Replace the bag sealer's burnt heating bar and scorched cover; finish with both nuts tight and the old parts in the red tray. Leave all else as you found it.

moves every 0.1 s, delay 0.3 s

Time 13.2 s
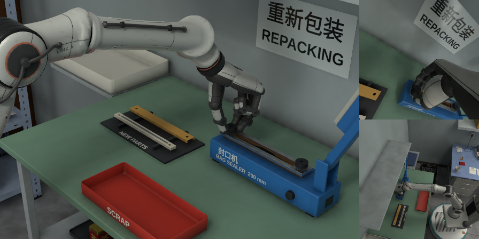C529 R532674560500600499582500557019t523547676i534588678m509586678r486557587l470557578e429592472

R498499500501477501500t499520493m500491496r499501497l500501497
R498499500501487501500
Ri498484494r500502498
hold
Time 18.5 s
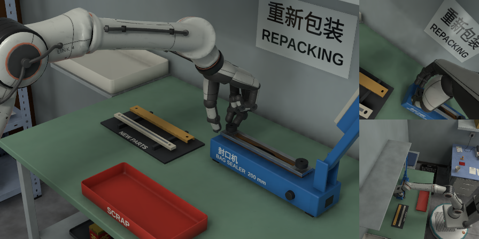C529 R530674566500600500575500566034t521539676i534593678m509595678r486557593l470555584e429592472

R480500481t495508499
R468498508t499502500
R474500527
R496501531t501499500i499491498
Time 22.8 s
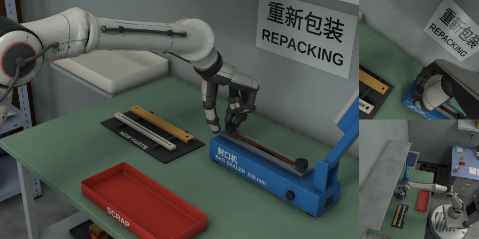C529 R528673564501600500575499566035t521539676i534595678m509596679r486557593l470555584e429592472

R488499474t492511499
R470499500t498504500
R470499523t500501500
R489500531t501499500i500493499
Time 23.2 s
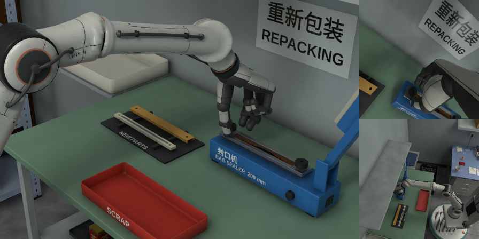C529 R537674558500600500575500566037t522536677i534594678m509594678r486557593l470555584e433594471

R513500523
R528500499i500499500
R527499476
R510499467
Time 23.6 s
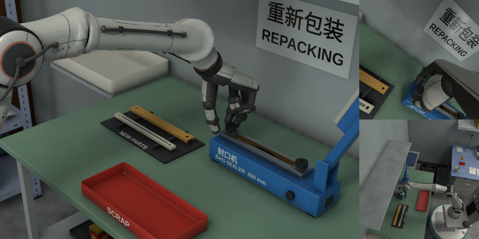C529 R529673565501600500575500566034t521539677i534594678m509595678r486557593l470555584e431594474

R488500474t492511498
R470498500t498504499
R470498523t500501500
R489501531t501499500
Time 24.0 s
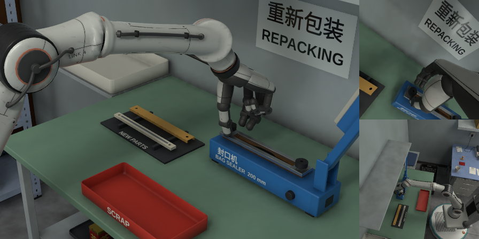C529 R537674558500600500575500566037t522536677i534594678m509594678r486557593l470555584e433594471

R514501522
R529500498
R528498476
R509498466
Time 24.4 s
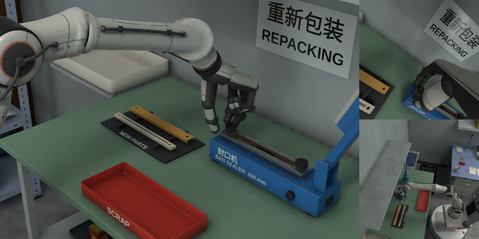C529 R528673564501600500575499566034t521539676i534594678m509595678r486557593l470555584e429592472

R487500474t494511499
R470499501t499503500
R470498523
R490501530t501499500
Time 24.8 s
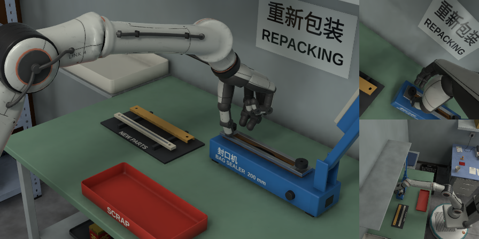C529 R536674557500600500575500566036t521537677i534594678m509594678r486557593l470555584e431592469

R514501522
R529500498
R527499476
R510498466t495505499
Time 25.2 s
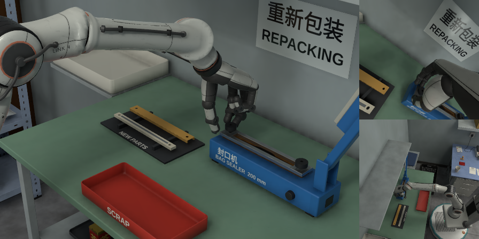C529 R528673564501600500575499566035t521539677i534594678m509596678r486557593l470555584e429592472

R486499475t496511498
R470499500t499503499
R470499523
R490501530t501499500
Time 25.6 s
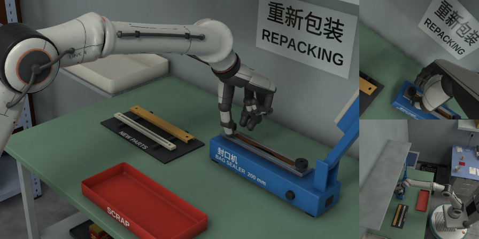C529 R537674558500600500575500566036t521536677i534594678m509594678r486557593l470555584e433594471

R514501523
R529500498
R528499477
R515498471t494503500
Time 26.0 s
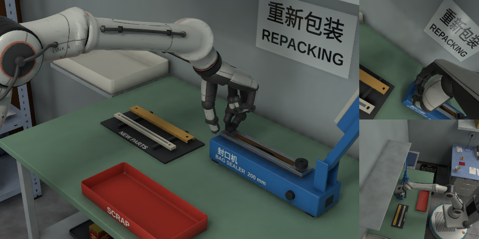C529 R528673564501600500575499566034t521539676i534594678m509596678r486557593l470555584e429592471

R499500482501501499500t493511499
R487500496500510500500t499504500
R486498506499519500500t500501500
R488498509499520499500t501499500
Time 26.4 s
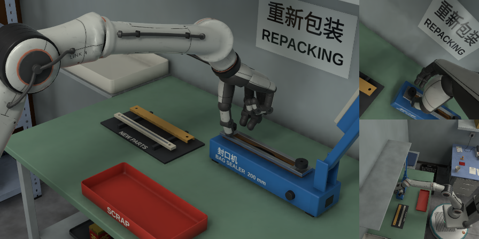C529 R537674558500600500575500566036t521537677i534594678m509594678r486557593l470555584e433594471

R493498506
R497499501499503499500
R500499499
R500499499500500500500
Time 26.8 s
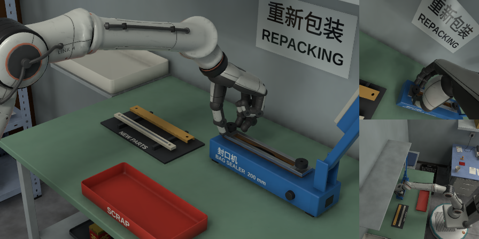C529 R533674560500600501587500549033t521539677i534594678m509594678r486557593l470555584e429592472

hold
hold
hold
R498499499
R497499499
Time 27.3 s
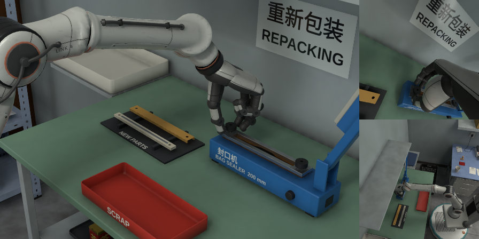C529 R532673560500600500589500546034t521539677i534594678m509594678r486557593l470555584e429592473

R497499499
hold
hold
hold
Rt500505500i500495500m500495500
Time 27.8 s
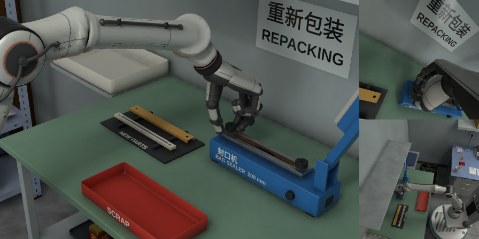C529 R531673560500600500589500546034t521539677i534594678m509594678r486557593l470555584e428592472

hold
Rt500505500i500495500m500495500
Rt500504500i500494500m500495500
Rt500504500i500494500m500495500
Rt500504500i500500499m500501500
Rt501504499i499497499m500498499
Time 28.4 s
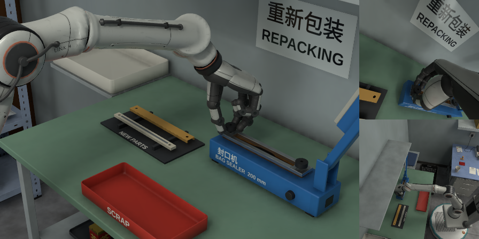C529 R531673560500600500589500546024t521544677i534589678m509589678r486557593l470555584e428592472

Rt501509497i499494498m500495498r500500496l500501497
Rt501513496i498491498m500492497l501500496
Rr500500496l501501496
R499499499500494500500i498491497r500500496l501501496
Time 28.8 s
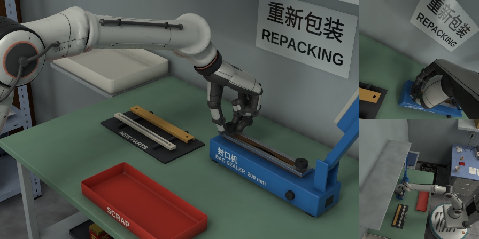C529 R531673560500600500589500546021t521546677i534588678m509588678r486557593l470555584e428592472

R499499499500484501500r500500496
R499499499500477501500r500501496l500501497
R499499499501474501500r500501496l500501497
R499498499501476501500
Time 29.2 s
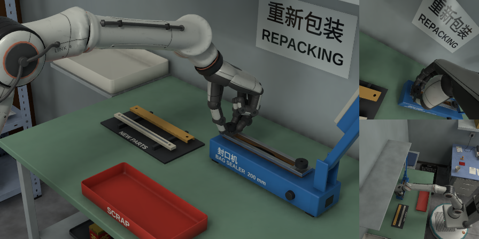C529 R531673560500600500585500552020t521546676i534587678m509587678r486557587l470557579e428592472

R499496499501482500500i499492498r499501496l500501497
R499493499501487500500
R499490499501492501500
R499490499501495501500t502513496r500502498l500501498
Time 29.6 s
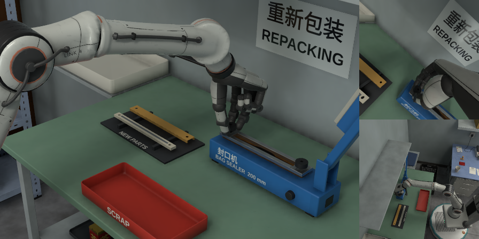C529 R532673560501600499562500579019t521546676i534587678m509587678r486558583l470558575e432593471

R499494500
hold
hold
hold
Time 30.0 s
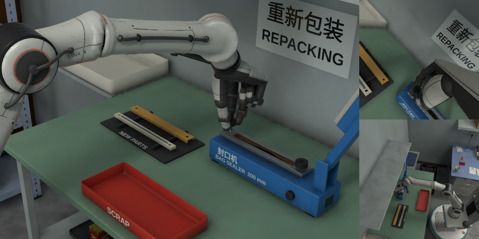C529 R531670560501600500552500585019t521546676i534587678m509587678r486560579l469559572e434594470

hold
R498490498
R495483496
R483490488500502500500
R471506481500503500500
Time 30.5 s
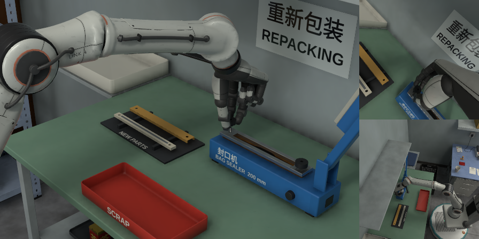C529 R531670560500600500552500585019t521546676i534587678m509587678r486560579l469559572e434594470

R462518476500504500500
R459525473500505500500
R460528474499505500500
R465526476499504500500
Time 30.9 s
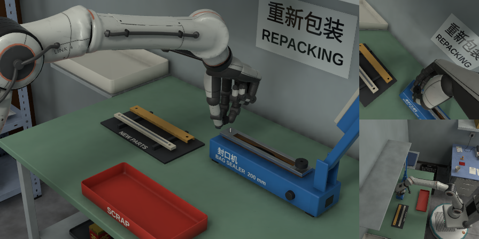C529 R525667556500600500554499584019t521546676i534587678m509587678r486560579l469559572e427589465

R473525481499503501500
R480525486499502501500
R488525492
R493523496
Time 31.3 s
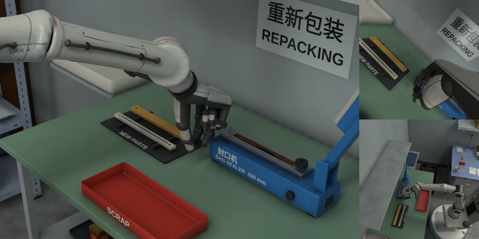C529 R507680544501600501561499579019t521546676i534587678m509587678r486560579l469559572e411582455

R497519499
R499512500
R500505499
hold
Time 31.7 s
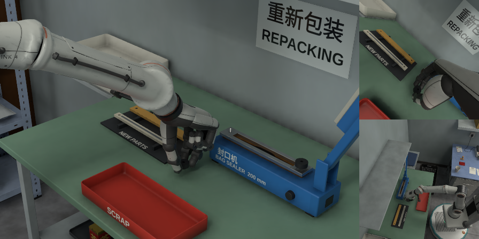C529 R503690541501600500562500578019t521546676i534587678m509587678r486560579l469559572e411582455

hold
hold
Rt500507499i499496499m500497499
Rt500499500i500499500m500499500
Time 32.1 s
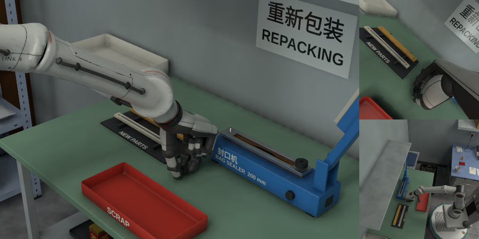C529 R503693541500600500562500578019t521546676i534587678m509587678r486560579l469559572e412583456

Ri500501500m500501500
Rt500499500i500502500m500502500
Rt500499500i500503500m500503500
Rt500498500i500504500m500503500
Rt500491500i500512500m500508500r500500504l501498504
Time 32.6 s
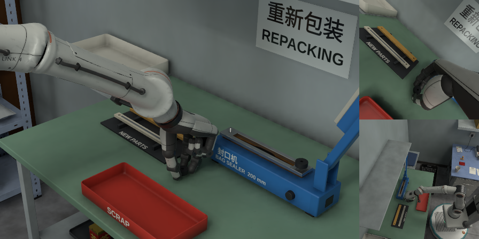C529 R503693541500600500562500578022t521544677i534587678m509587678r486560579l469559572e412583456

Ri500514500m500508500r500498505l500498504
Ri499513500r500497510l501497508
Rr500499506l500499505
Rr500500505l501499503
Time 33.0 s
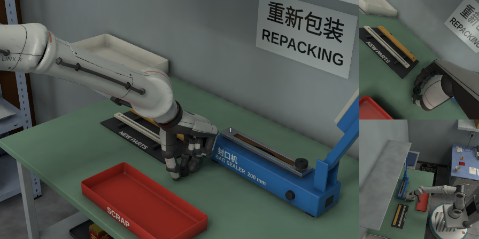C529 R503693541500600500562500578030t521540677i534591678m509592678r486560580l469559573e412583456

Ri500501500r500500503l501500502
Ri500499500r500500503l501500502
Ri501498500r500500503l500500502
Rr500500503l500500503
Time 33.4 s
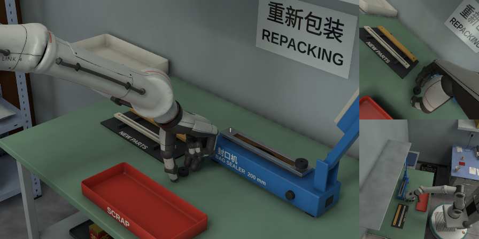C529 R503693541500600500562500578045t521534677i533603678m509598678r486558589l469556580e412583456

Ri501497500r500499502
Ri500497500
R500494500t501503500i500496500m500498500l501499501
R500485500t501504499i499499500
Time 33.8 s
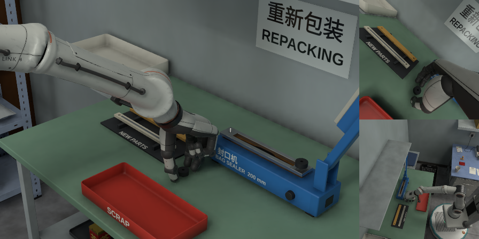C529 R503693541500600500562500578044t521534677i534602678m509598678r486558593l469556583e412583456

R502475499t502518496i499493498m499491497r500501497l500500498
R506469497t503530491i498487497m499486495r500500496l501500496
R518469493500501499500t500499500i500500501m499500500r499500500l500500501
R533472489499502498500t498485504i501505502m500508503r500500502l500500502
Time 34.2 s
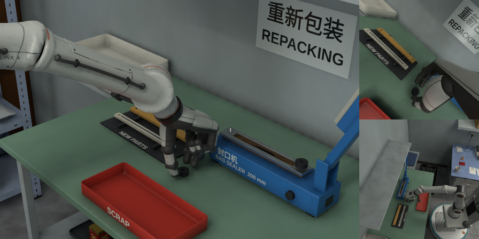C529 R503689541500600500562500578038t522538676i533598678m509596678r486557594l470555585e411582455

R545475485498503498500
R553476483498503497500r500500501
R555476482498503496500
R555476481498503496500
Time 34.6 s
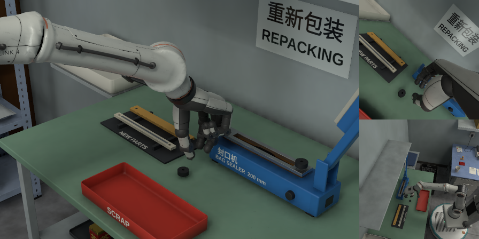C529 R513676538503600499563499577033t522541676i533596678m508595677r486557593l470555584e411582454

R555476482498504496500
R554476482498504496500
R551477483498503496500
R547479484499502496500
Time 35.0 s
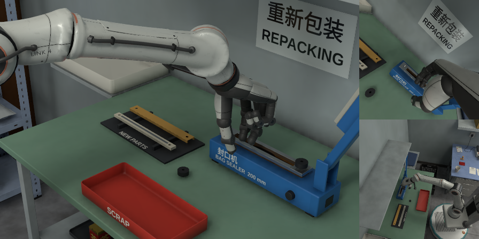C529 R541665529507600495568499574038t521537677i534597678m509596678r486557594l470556585e426587458

R539488487499502496500
R531499490499502496500
R521510493
R509519496500501498500
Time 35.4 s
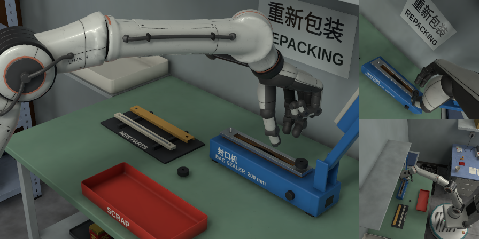C529 R559657522510599493570498571038t521537677i534597678m509596678r486557594l470556585e436592460

R501521499
R498516501
R498509501
R498503500
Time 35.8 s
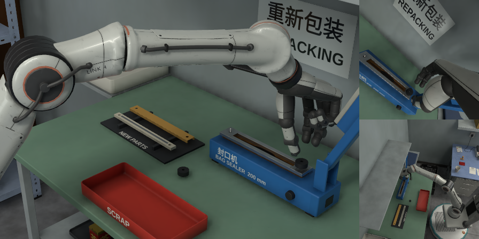C529 R568664520512599492571497570038t521537677i534597678m509597678r486557594l470556585e443596461

hold
hold
hold
hold
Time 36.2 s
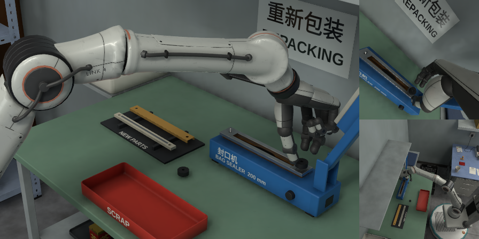C529 R567667520513599492571496570038t521537677i534597678m509597678r486557594l470556585e443596461

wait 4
R500503500t500501500i500499500m500499500
R500509501
R500512501
R499511500500499500500
R499509499
R499507499500500500500
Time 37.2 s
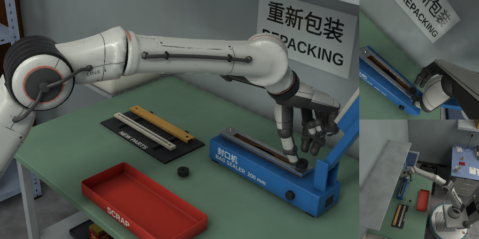C529 R568670520513599492571496570037t521538677i534596678m509596678r486557594l470556585e443597461

R499503499
R499500500
hold
hold
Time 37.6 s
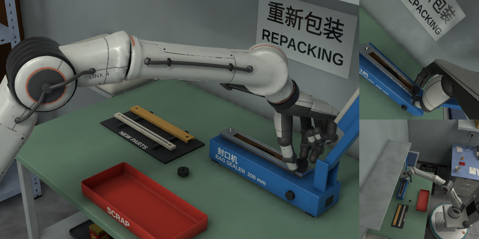C529 R568673520513599492571497571036t521538677i534596678m509596678r486557594l470556585e444597461

Rt500503500i500497500m500497500
Rt500505500i500495500m500495500
Rt500505500i500495500m500495500
Rt500505500i500495500m500495500
Rt500504500i500495500m500495500
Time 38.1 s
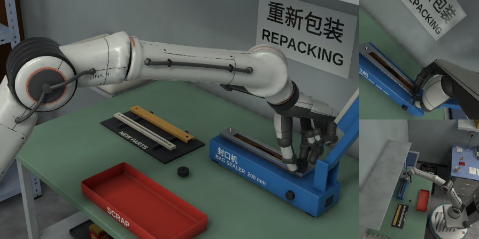C529 R568674520513599492571496570033t521539677i534594678m509594678r486557594l470556585e444597461

Rt500504500i500498500m500495500
Rt500503499i500498499m500498499
Rt501512496i499494498m500495497r500501497l501500497
Rt502520494i498490497m500491496r500500496l501501496
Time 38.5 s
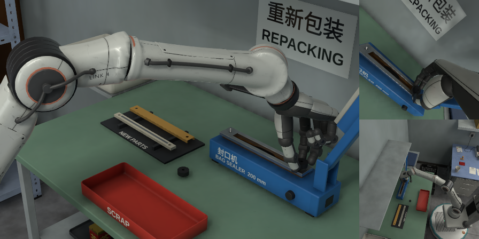C529 R568673520513599492571496570023t521544677i534589679m509588679r486557594l470556585e444597461

Rt502522493i498488496m500490495r500500496
R499499499500498500500i498487496r500500496l501501496
R499498499500489500500m500489496r500500496
R498498499500480500500r500501496l501501497
R498499499500474501500m499491496r500501496l500501497
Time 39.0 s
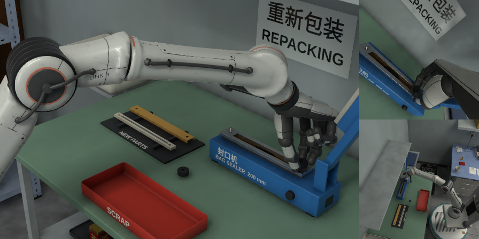C529 R568674520513599492571496571020t521547676i534589678m509588677r486557590l470556581e444597461

R498499499500471501500
R497499499501470501500t497520494i499483495m499492497r500501496l500501497
R496499500501470502500i499483495m500495498r499501496l500501497
R495499501501478503500t499521493m500495498l500501497
